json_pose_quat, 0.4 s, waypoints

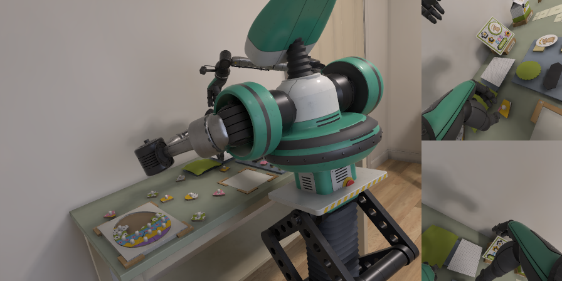R 604 -48 1122, 0 0 -100, 100 0 0, 96, tips 15 -12 123, 21 106 124, 4 106 125, -13 107 122, -28 104 102. L 496 34 920, -1 0 -100, -94 35 1, 17, tips 15 -31 124, 24 -63 126, 6 -62 125, -10 -41 66, -22 -39 59. Base. Camera -553 618 1354, 85 -44 -28, -50 -85 -17
{"right": {"position": [0.604, -0.048, 1.122], "rotation": [0.000, 0.707, 0.707, 0.000], "gripper": 0.096, "thumb": [0.015, -0.012, 0.123], "index": [0.021, 0.106, 0.124], "middle": [0.004, 0.106, 0.125], "ring": [-0.013, 0.107, 0.122], "little": [-0.028, 0.104, 0.102]}, "left": {"position": [0.496, 0.034, 0.920], "rotation": [0.004, 0.571, -0.821, -0.006], "gripper": 0.017, "thumb": [0.015, -0.031, 0.124], "index": [0.024, -0.063, 0.126], "middle": [0.006, -0.062, 0.125], "ring": [-0.010, -0.041, 0.066], "little": [-0.022, -0.039, 0.059]}, "base": [0.000, 0.000, 0.000]}

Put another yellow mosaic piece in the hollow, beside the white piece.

{"left": {"position": [0.501, 0.022, 0.912], "rotation": [-0.002, 0.573, -0.819, -0.004], "thumb": [0.015, -0.030, 0.124], "ring": [-0.010, -0.041, 0.065], "little": [-0.021, -0.039, 0.058]}}
